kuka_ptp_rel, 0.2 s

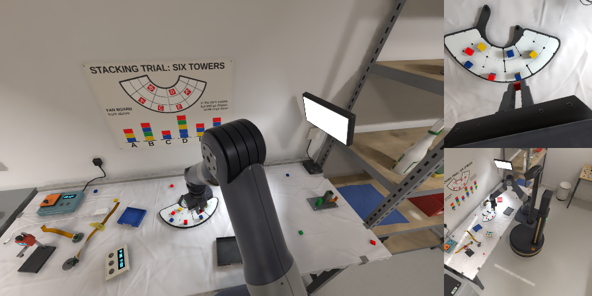R joints -24 42 93 0 44 -2, 461 178 81, 0 1 -100, 44 -90 0, 14. Torso joints 470. Base. Head -8 38. Camera 27 142 758, 78 -11 -62, -14 -99 0

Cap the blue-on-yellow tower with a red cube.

PTP_REL {A1 0.03, A2 0.43, A3 0.00, A4 0.00, A5 -0.43, A6 -0.03}
GRIP(0.0)
